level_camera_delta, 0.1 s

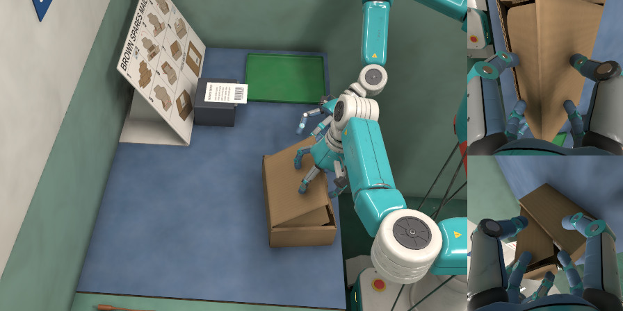R 191 949 834, -71 47 -53, 69 27 -68, 58, tips 0 -37 123, 36 0 123, 0 34 123, -36 0 123. L 183 913 691, -25 97 -1, -66 -18 -73, 82, tips 0 48 123, 49 0 123, 0 -48 123, -48 0 123. Base. Camera 1821, 0 77 64, 100 0 0

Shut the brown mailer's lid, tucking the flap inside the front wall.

R499508501502501500514t500500500i500500500m500514502r500500500 L497504500500500502499t500500500i495500500m500502500r500500500 B500500500
